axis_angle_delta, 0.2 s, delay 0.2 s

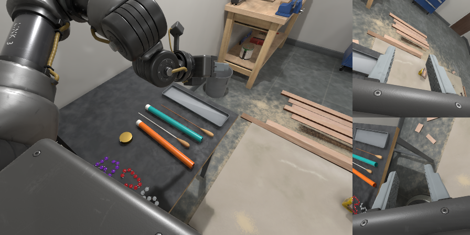R 482 -322 309, 49 52 -70, 36 -85 -38, 41. L 530 135 365, 84 -39 -39, -21 -88 43, 50. Base. Head 29 51. Camera 117 37 641, 56 30 -77, 48 -88 0

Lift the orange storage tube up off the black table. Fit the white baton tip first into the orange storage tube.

right position: 1.6 5.7 -2.0; rotation: -0.18 0.22 0.96 8.6
left position: -0.6 2.3 -3.5; rotation: -0.06 0.59 0.81 11.7
base: 0.0 0.0 0.0
